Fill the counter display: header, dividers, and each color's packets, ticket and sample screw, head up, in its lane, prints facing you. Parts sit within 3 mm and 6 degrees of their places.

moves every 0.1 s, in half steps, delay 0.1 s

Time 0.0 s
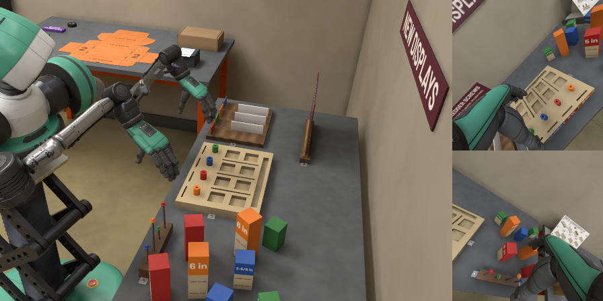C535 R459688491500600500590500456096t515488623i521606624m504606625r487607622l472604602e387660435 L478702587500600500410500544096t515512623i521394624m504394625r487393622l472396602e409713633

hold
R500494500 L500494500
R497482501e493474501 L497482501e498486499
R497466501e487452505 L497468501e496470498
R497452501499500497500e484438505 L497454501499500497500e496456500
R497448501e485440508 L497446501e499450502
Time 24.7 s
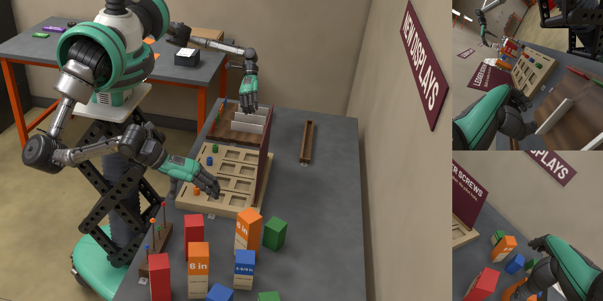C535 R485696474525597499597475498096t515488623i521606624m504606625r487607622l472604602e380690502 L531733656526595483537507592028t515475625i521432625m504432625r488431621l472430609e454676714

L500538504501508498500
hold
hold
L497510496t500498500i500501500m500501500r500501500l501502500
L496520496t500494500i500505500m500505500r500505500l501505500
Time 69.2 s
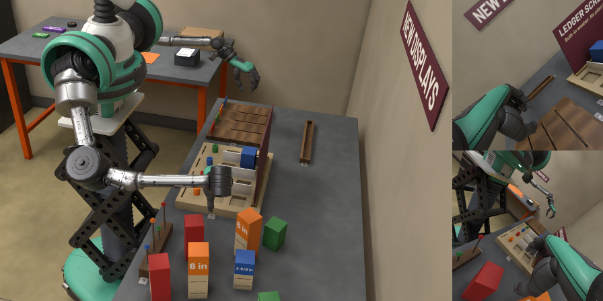C535 R495708484499597523494477597068t515505625i521588625m504588625r487589622l473589609e421675469 L528714665522597489412525540028t515475624i521432625m504432625r488431622l472429610e414677698

B501446500
B501448500
B501453500
B501460500
B501469500
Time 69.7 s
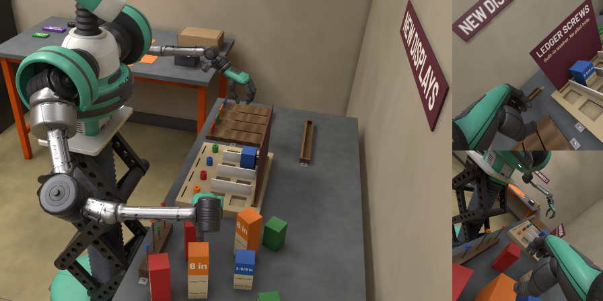C535 R489709456499597524494476597068t515505625i521588625m504588625r487589622l473589609e416675441 L522713638522597490412525541028t515475624i521432625m504432625r488431622l472429610e409677670

B501478499
B500488500
hold
hold
hold
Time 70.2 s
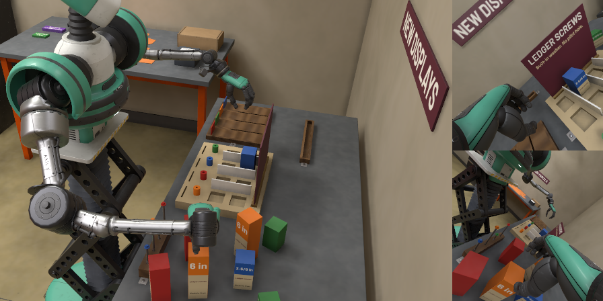C535 R488708449499597524494476597068t515505625i521588625m504588625r487589622l473589609e414675431 L521713630522597490412525541028t515475624i521432625m504432625r488431622l472429610e407677660

hold
hold
hold
hold
hold
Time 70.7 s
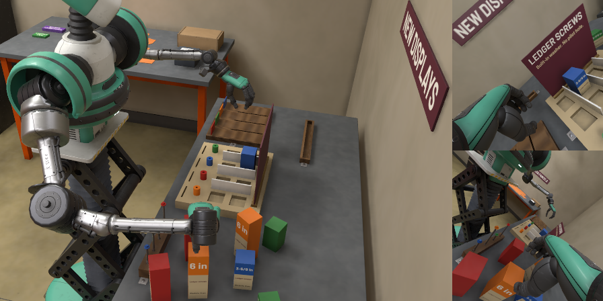C535 R488708449499597523494477597068t515505625i521588625m504588625r487589622l473589609e414675431 L521713630522597489412525541028t515475624i521432625m504432625r488431622l472429610e407677660

R496496503
R485482504
R475466505
R490456502e491480487
R511460496e514474489
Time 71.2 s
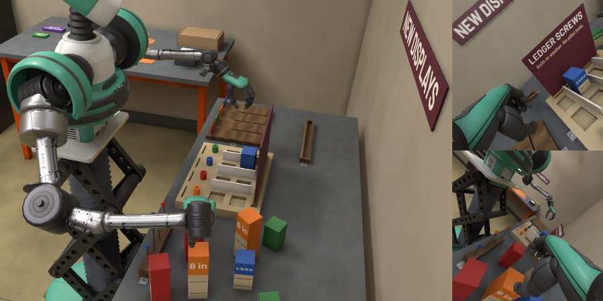C535 R485704450499597523494477597068t515505625i521588625m505588625r487589622l473589609e411674430 L521714630522597489412525541028t515475624i521432625m504432625r488431622l472429610e407677660

R521508495e522490500
R520560496502498501500
R512570499
R503552499
R498526499
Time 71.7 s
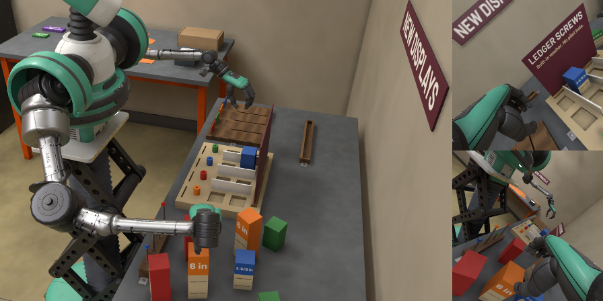C535 R489711449498597524494476597068t515505625i521588625m504588625r487589622l473589609e415674430 L521714630522597489412525540028t515475624i521432625m504432625r488431622l472429610e407677660

hold
hold
R500500500
R500502500t500502500i500497500m500497500r500498500l500499500
R498514499498502499500t500505500i500495500m500495500r500495500l500497500
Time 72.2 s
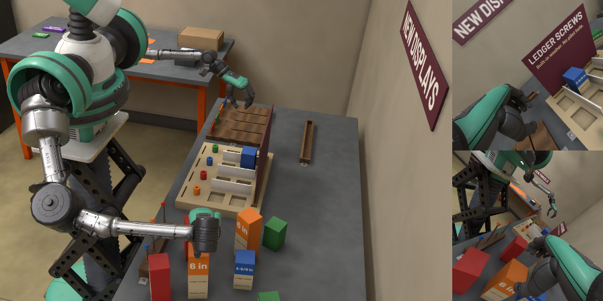C535 R489713449499597524494476597068t515505625i521588625m504588625r487589622l473589609e415675431 L521714631522597489412525540028t515475624i521432625m504432625r488431622l472429610e407677660

R498528499i500495500l500497500
R497536501t500504500i500495500m499495500r500495500l499500499
R499538502t499504500i500495500m499495500r500495500l499502499
R500538500t499504500i500495500m500495500r500495500l499503498
R500536500t500504500i500495500m500495500r500495500l499508498
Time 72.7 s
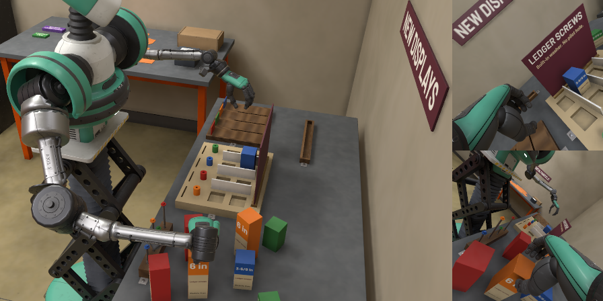C535 R488721449499597523494477597054t515511625i521581625m504580625r487582622l474582611e414677432 L521714631522597489412525540028t515475624i521432625m504432625r488431622l472429610e407677660

R500532500t500504500i500495500m500499500r500495500
R500526500t500499500i500499500r500494500
R498516499t500508499i500497499m500498499r500499500
Rt501517498i500493499m500496499r500498499
Rt502523496i500489498m500494499r500497499
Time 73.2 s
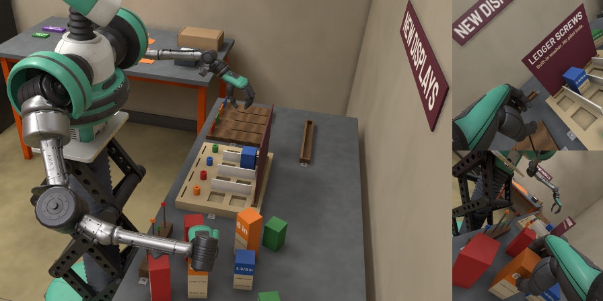C535 R488728449499597523494477597049t515514624i521578625m504578625r487578622l472590609e415679434 L521714631522597489412525540028t515475624i521432625m504432625r488431622l472429610e407677660

Rr500497499l500499500
R500496500500502500500t502521496i500486498m500493499
R500480500500504500500
R502460501500508500500t501521496l500498500
R503430504502516501500t500521496
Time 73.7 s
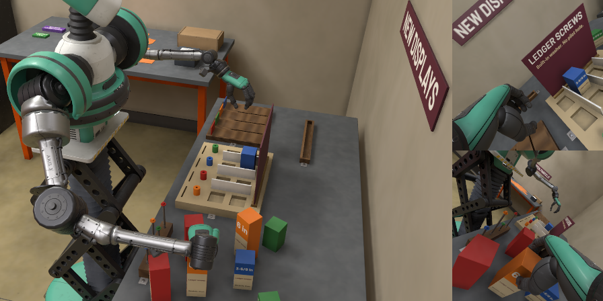C535 R489724449500597523497477597046t516516624i521577625m504577625r487577621l472588609e413678433 L521714630522597489412525541028t515475624i521432625m504432625r488431622l472429610e407677660

R504408511502526501500e464474473
R506394523502534501500
R511394537504538502500i500488498l500499500
R517404551504542502500
R524416563504544500500
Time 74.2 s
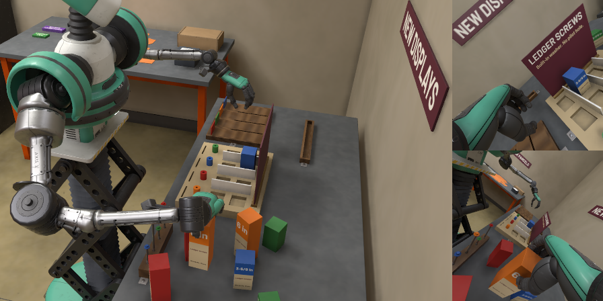C535 R492699457506597523528476593046t515515624i521577625m504577625r487577621l472586609e404672427 L521714630522597489412525540028t515475624i521432625m504432625r488431622l472429610e407677660

R529432577504546500500l500499500
R530446588504548500500
R528460596504550500500
R525470604504552500500
R517480606504552500500t500522496r501498500l500499500
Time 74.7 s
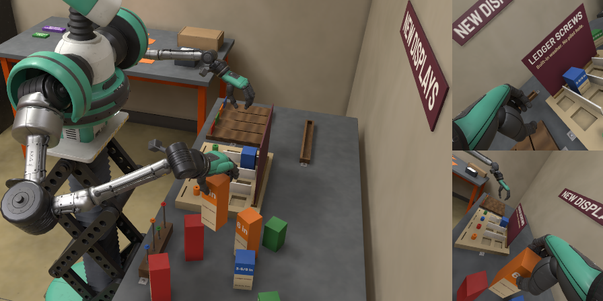C535 R499687477514597522562474574046t515515624i521577625m504577625r487577621l472585609e402670425 L521714630522597489412525540028t515475624i521432625m504432625r488431622l472429610e407677660

R510490610504552497500
R505498612504552497500
R500504612504552497500
R497512610504550497500
R493518608504550497500
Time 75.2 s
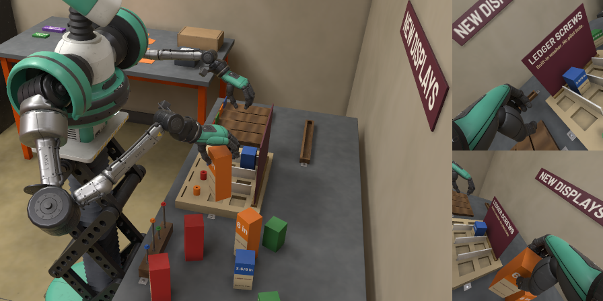C535 R501686507524596516588472537046t515515624i521577625m504577625r488577621l472584609e411678432 L521714630522597489412525540028t515475624i521432625m504432625r488431622l472429610e407677660

R491526605504548497500m501494499l500499500
R490536602502546496500
R491552596502544496500
R490566584501542498500
R490580564501538498500
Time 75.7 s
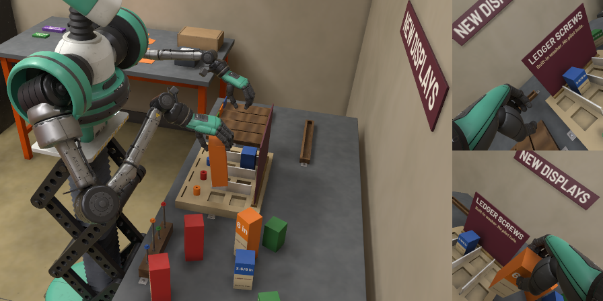C535 R499697533531595507595469497046t515515624i521577625m504577625r488577621l472583609e425696459 L521714631522597489412525540028t515475624i521432625m504432625r488431622l472429610e407677660

R494586544501532498500
R497574523501520498500
R498554508500510500500
R498528499
R499508497
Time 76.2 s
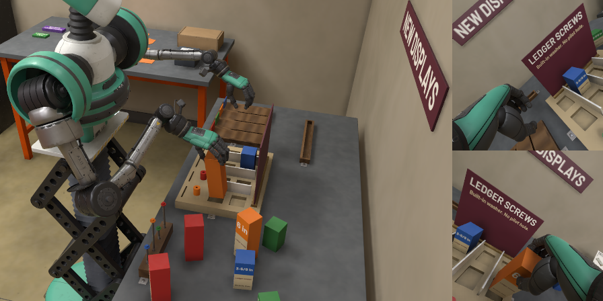C535 R498716541533594501592468477046t515515624i521577625m504577625r488577621l472583609e422703473 L521714631522597489412525541028t515475624i521432625m504432625r488431622l472429610e407677660

hold
hold
R499500502500498500500
R499504502499496502500
R499506502501494503500
